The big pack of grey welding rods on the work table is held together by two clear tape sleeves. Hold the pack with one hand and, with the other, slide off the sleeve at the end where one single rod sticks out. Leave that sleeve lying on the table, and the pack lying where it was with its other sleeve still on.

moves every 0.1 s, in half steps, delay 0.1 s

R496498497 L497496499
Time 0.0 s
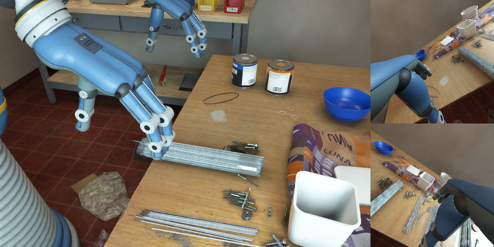C535 R467591381500600500596500472154t526483696i537667699m507668700r478668694e350454388 L487605521500600500404500528154t526517696i537333698m507332700r478331694e386455553

hold
R497496499i501500500m501500500r500484502
Ri503500500m502500500r500434490
Ri504500500m503500500r502406454
Rm503500500r504420417
Rr504463426
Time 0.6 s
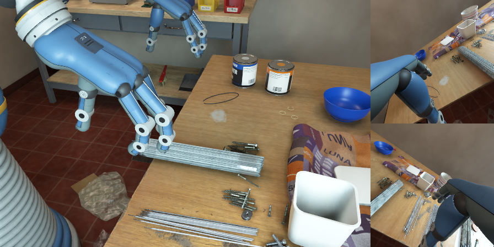C535 R467591381500600500596500472154t526483696i540667699m509668700r478601681e350454388 L487605522500600500404500528154t526517696i537333698m507332700r478331694e386455553

hold
Rr500500488
Rt500501500i501498501m500499500 Lt500499500i500501500m500501500r500501500
R493502508500494500500t500509502i501487501m500491500 L498498487501506497500t500491502i500509501m500509500r500509500
R489510523499482498500t500514502i500485501m500488500 L502502472501518497500t500489502i500513501m500512500r500512500
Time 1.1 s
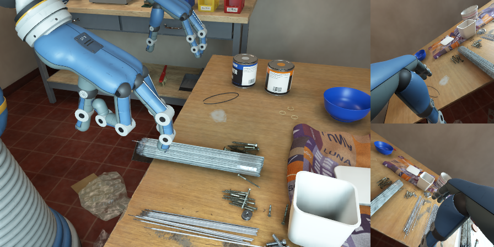C535 R467591381500600500596500472154t526482696i541667699m511668700r481564607e350454388 L487605522500600500404500528154t526517696i537333699m507332700r478332694e386455553

R485522541499470498500t500514502i500489500m500488500 L506510450503530496500t500484501i500514501m500512500r500512500
R480530559499462498500i500490499m500488500 L512516431502538495500t500488500i500512500m500512500r500512500
R479536573499458498500t500504500i500489500m500488500 L515520414504542494500t500490499i500511500m500512500r500512500
R474542582497456499500i500489500m500488500 L518524402501542493500t500489500i500511500m500512500r500512500
R471546590497454499500t500502498i500494500m500488500 L518524393501544493500t500489500i500510500m500512500r500512500
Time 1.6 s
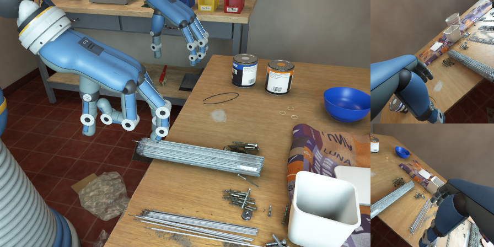C535 R465596390501600499600499493121t527500700i542645700m511649700r481564606e351454386 L489608511502600502412501548119t527498698i537354700m507352699r478351694e391462559

R471548593499454498500t500508499i500495500m500495500 L520526392500544491500t500494500i500502500m500501500r500506500
R471548595500454500500t500510500i500496500m500495500 L520526392500544491500t500482500i500509500m500504500r500505500
R473550594500456500500t500511500 L520526392498544492500t500499500i500501500m500501500
R475550593500456500500t500503500i500497500m500496500 L520526392498544492500t500486500i500510500m500508500
R477552592500456500500t500516500i500491500m500490499r500501496 L520528392498544492500t500506500i500498500m500503500
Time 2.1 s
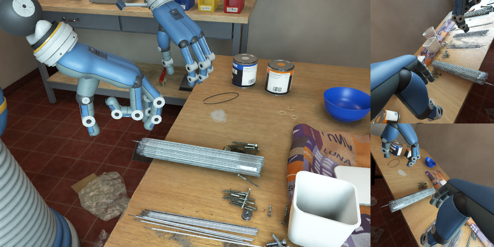C535 R459607410503600496596499528102t527509698i542636700m511637700r481564606e355459386 L495615488506600504433501575090t527480698i537366700m507361700r478363694e403478561

R480554595502454499500t499500500i500499500m500499500r500501500 L519530394497544490500
R484556593502454499500t500513500i500496500m500495500r500500498 L518534393497544490500
R489560590502454499500t500496500i500505500m501505501r500500502 L519536394497544490500
R496562585501456497500 L519540394496544493500
R505566578501456497500r500500502 L517544400496542493500
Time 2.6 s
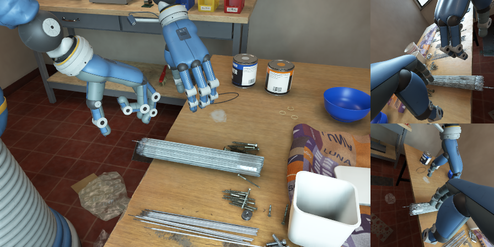C535 R456620431504600495580500560086t526520698i542632700m511631700r481565605e365472376 L500622465512599503463501593095t527485698i537365700m507364700r478363694e415501559

R517566570503458496500e565686385 L515548405496542493500
R526566556504460498500e558700402 L512550413498540492500
R532560542504460498500e545696428 L511552423498540492500
R535554529504458498500e534692447 L509550437500540491500
R535544516503456496500 L505546453500542491500
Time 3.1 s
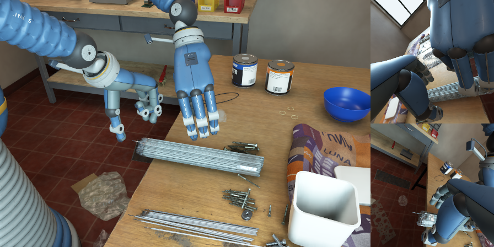C535 R461635446505600494557502582095t526514698i542635700m512636700r481565607e378505358 L505633445516599499495501600095t527485698i537364700m507364700r478363694e424524546

R530534505504458496500 L501538466501540493500
R522524500504464496500 L498528479501536493500
R514516497504474498500 L496520487500526496500
R506506499504486498500 L496508493501514497500
hold
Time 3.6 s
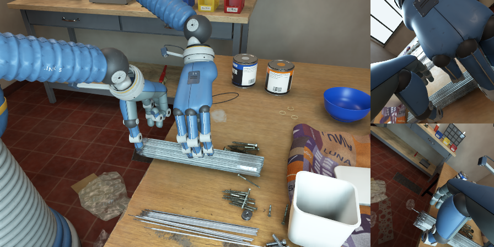C535 R468643448508600497529501596095t526514698i542635700m512636700r481565607e381533353 L506642437520598495525500597095t527485698i537364700m507364700r478363694e426539533

R496496500501500497500
L495496498
hold
R497502499t500505500i500495500m500495500 L496502497t500496500i500504500m500505500r500505500
R500518500 L497516499
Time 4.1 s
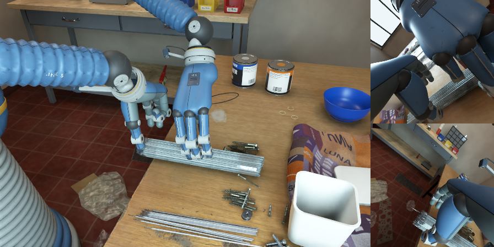C535 R468643448509600498527500596095t526514698i542635700m512636700r481565607e381535353 L506642437520598494527500596095t527485698i537364700m507364700r478363694e426540532

R500534500i500495500m500495500 L499534498t500496500i500504500m500505500r500505500
R500548500t500504500i500495500m500494500 L499546498t500496500i500505500m500505500r500505500
R501548497i500495500m500494500 L499548498499500498500m500505500r500505500
R499542498t500503500i500495500m500494500 L498542501t500497500i500505500m500505500r500505500
R497532499t500503500i500495500m500494500 L496532500t500496500i500505500m500505500r500505500
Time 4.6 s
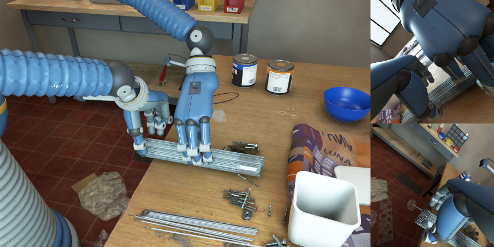C535 R469651449508600498527500596081t527521698i542627700m511627700r481565607e382541355 L507650437519598494527500596082t527480698i537371700m507372700r478371694e426545529

R497522499t500504500i500495500m500494500 L494522501i500505500m500505500r500505500
R497514499t500504500i500495500m500494500 L495512498t500496500i500505500m500505500r500505500
Rt500504500i500495500m500494500 Lt499496500i500505500m500505500r500505500
Rt500505500i500495500m500499500 Lt499496500i500506500m500505500r500505500
R496496497t500505500i500495500 L496496500t500495500i500506500m500505500r500505500
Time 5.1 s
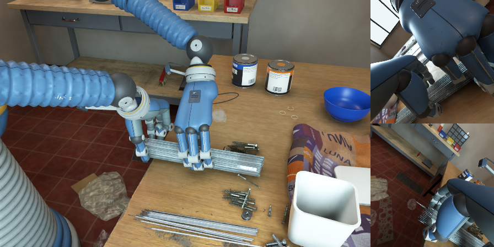C535 R469657449508600498527500596068t527525698i541620700m511619700r481565607e382545356 L507656437520598494527500596070t527475698i537379700m507380700r478379694e426549528

Rt500505500i500499500m500501499 Lt500501500i500506500m500505500r500505500
Rt500509498i500495499m499493498r500500499 Li500506500m500505500r500505500
Rt501522496i499488498m499486497r500500495 Lt500496499i500502499m500501499r500506500
Rt502534492i498481496m499480494 Lt501480497i500508498m500503498
Rt503535492i498481496r500500495 Lt502467494i500515497m500506498
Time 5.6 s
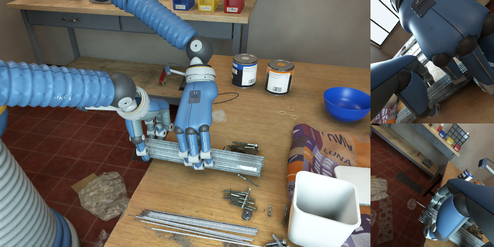C535 R469657449509600498527500596062t527530698i542618700m511618700r481565605e382545356 L507656437520598494527500596063t526475698i537386700m507386700r478387694e426549528

Rt503536492i498480496m499480494r500500495 Lt503462492i500520496m500510498
Lm500511497
Rr500501496 Lt503463492i500522495m500513497r500506499
R495496498r500501496 L495496498502500499500
R488496499
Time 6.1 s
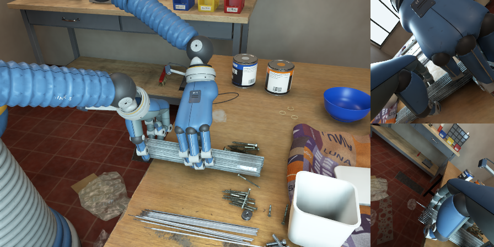C535 R469657449509600498527500596060t526531698i541617700m511617699r481565597e382545356 L507656437520598494527501596059t526470698i537386700m507385699r478390694e426549528

R479496502r500501496e498510501 Lt503462491r500505499
R467496505e498506496
R453496513r500502497e500502496
R436496519e498492492
R420496527t507537491r500502498e498482492 L498496501
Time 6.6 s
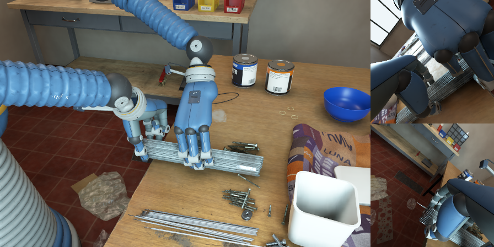C535 R467657448510600498528500596060t523530698i541616700m510617700r481567592e381543354 L507656437520598494527500596059t528471698i537386700m507386699r478392694e426548528

R408496530t506537491i499482496e501472497
R403494530e500464500 Le497526468
R403494530499498503500e502458508
R408494530e502460513
R420494527e503472514
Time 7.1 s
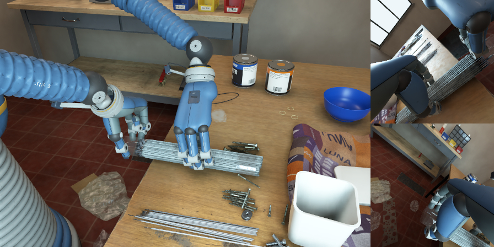C535 R450657453510599498528499596060t524530698i541616700m510617700r481569590e381531352 L507656437520598494528500596059t528471698i537386700m507386699r478392694e426549528

R444496517 Lt500462491i499522495
R462498510 L498496501
R475498508
R487496504
R490496503t502537491
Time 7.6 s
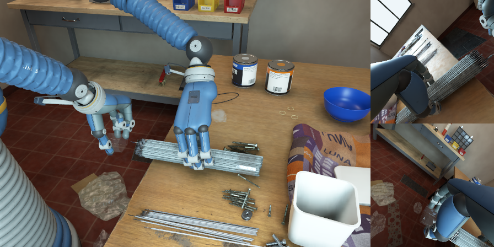C535 R438657457509600497528500596060t525530698i541616700m511617699r481569590e381521356 L507656437520598494527500596059t528471698i537386700m507386700r478392694e425549528

hold
hold
hold
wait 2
R494494501
hold
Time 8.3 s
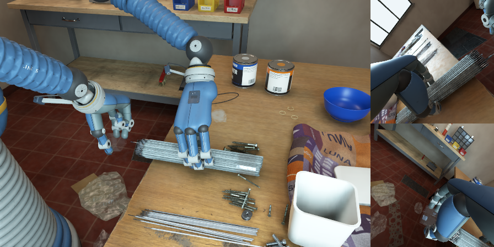C535 R438657457508600497527500596060t525530698i541616700m511617700r481569590e381521356 L507656437520598494527500596059t528471698i537386700m507386700r478392694e426549528

R494494501 L498494501
Lt499462492
hold
hold
R491490482 Lt499481497i500511498m500506499r500502499
R485484461 Lt501500500i500501500m500501500r500501500
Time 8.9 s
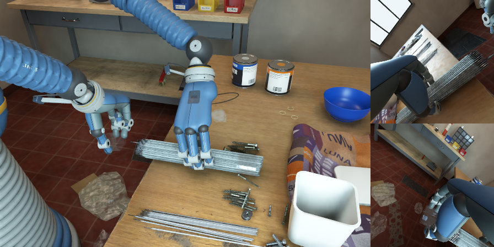C535 R437657457508600497527500596060t525530698i541616700m511617700r481569590e381520356 L507656437520598494527500596059t527470698i537386700m507386700r478392694e426549528

R478474433 Lt500501500i500499500m500499500r500499500
R472468413 Lt500502500i500497500m500497500r500497500
R477464395 L498496501t500503500i500496500m500496500r500495500
R488464387 L498494501t499506500i500491500m500491500r500488500
R518468388 L496486500t499513499i500484499m500484499r500482500
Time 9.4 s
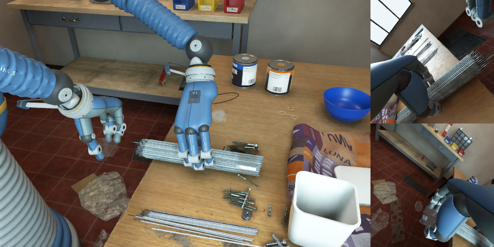C535 R433652443509600498527500596060t525530698i541616700m511617700r481569590e375515343 L507656437520598494527500596065t528474698i537382700m507383700r478389694e426549528

R547474398e457584401 L494472501t499518499i500479499m500478499r501479501
R580482415t501537491 L495448503i500483500m500482500r500479500
R601490434 L496428506t500508500i500490500r500485500
R614496447 L496410520r500491499
R618498454 L495402538
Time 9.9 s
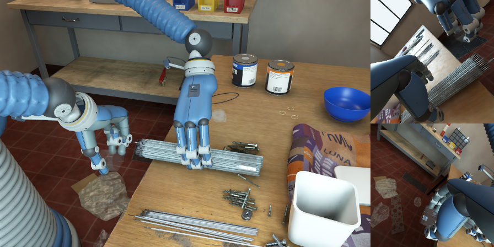C535 R445647422509600498527500596060t524530698i541616700m511617700r481569590e368527325 L507649437521598494527500596109t527493698i537358700m507358700r478360694e426544531

R618500459e529582548 L495404561
R615502462 L496414576
R601516465 L495428579e491482549
R582530472 L494442572
R555540481 L494456555
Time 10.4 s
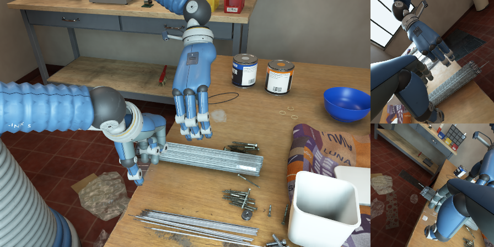C535 R471648413507600498526500596060t523530698i541616700m511617700r481569590e373543334 L507631449522597494527500596110t527493698i537357700m507357700r478356693e424531545

R534540487 L495468538
R516530492 L495480521
R507518496
R499508498
R497502499
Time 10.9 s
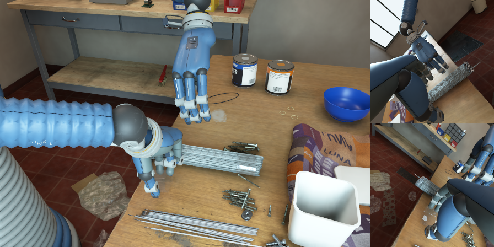C535 R479656410507600498527500596060t523530698i541615699m511617700r481569590e376551342 L506625458521598494527500596111t527493698i537357700m507357700r478356693e423528553

hold
L497498499
Rt504537492
hold
hold
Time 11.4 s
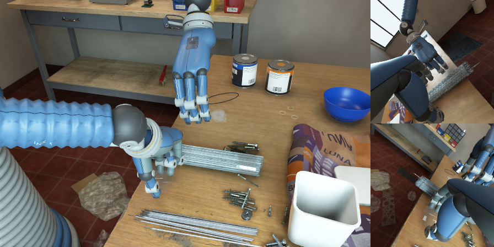C535 R479656410508600498527500596060t523530698i541615699m511617700r481569590e376551342 L506625458520598494527500596111t527493698i537357700m507357700r478356693e423528552

L495494498
L495492498
L495492498
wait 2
Rt505536492i499484497m500482495
R497500499t502517498i499492499m500491498
Rt499500500i499500500m499500500
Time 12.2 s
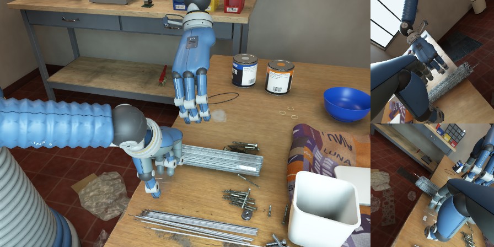C535 R479656410508600498527500596060t523530698i542615699m511617700r481569590e376551342 L506624458520598494527500596111t527493698i537357700m507357700r478356693e423528552

Rt499498500i500502500m499501500
Rt500498500i500503500m500503500
R496496500t500497500i500504500m500504500
R496492500t501493500i500509500m500509500r500498505
R496478500t503486499i500516500m500516499r500498508
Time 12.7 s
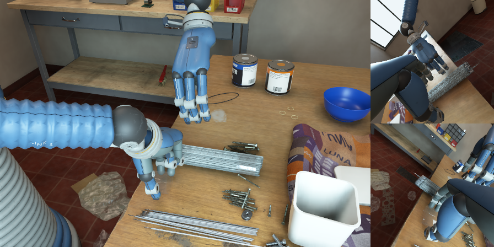C535 R479657410508600497527500596067t523526698i541618699m511620700r481569590e376551342 L506624458520598494527500596111t527493698i537357700m507357700r478356693e423528552

R496462500t503485500i500519500m500517499r500498508
R493434499r500499509
R491412500r500498508
R483396502t501499500r500498507e499454489
R476396505
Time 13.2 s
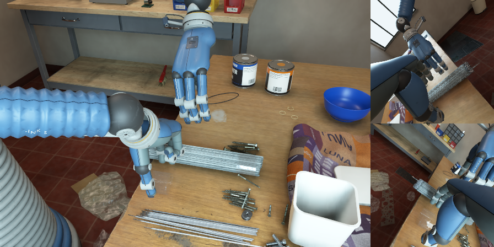C535 R479648410509600497528500596104t525509698i541639699m511639699r481566603e375544339 L506624458520598494527500596111t527493698i537357700m507357700r478356693e423528552

R470410506
R472426507
R478448504
R484466504
hold
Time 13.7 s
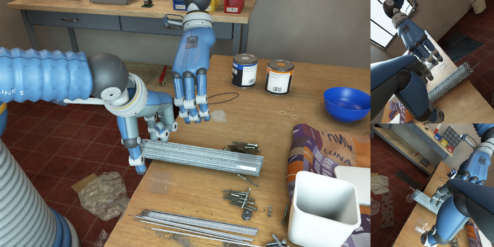C535 R474629412510599497528500596104t526509698i541640699m511639699r481564606e372531332 L506624458520598494527500596111t527493698i537357700m507357700r478356693e423528552

R495492498
hold
hold
hold
hold
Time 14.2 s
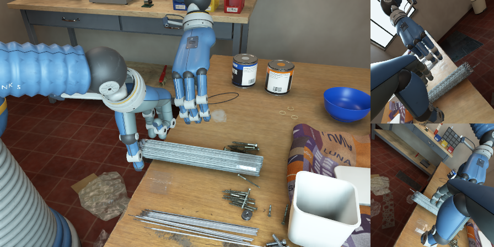C535 R473628412509600497527500596104t526509698i541640699m511639699r481564606e372530332 L506624457520598494527500596111t527493698i537357700m507357700r478356693e423528552

R496496497
hold
hold
hold
hold
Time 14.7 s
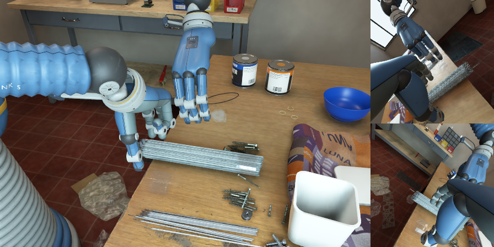C535 R473628412508600497527500596104t526509698i541640699m511639699r481564606e372530332 L506624458520598494527500596111t527493698i537357700m507357700r478356693e423528552

hold
hold
hold
hold
hold
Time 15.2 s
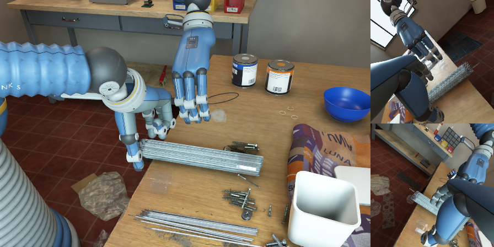C535 R473628412508600497527500596104t526509698i541640699m511639699r481564606e372530332 L506624458520598494527500596111t527493698i537357700m507357700r478356693e423528552

done
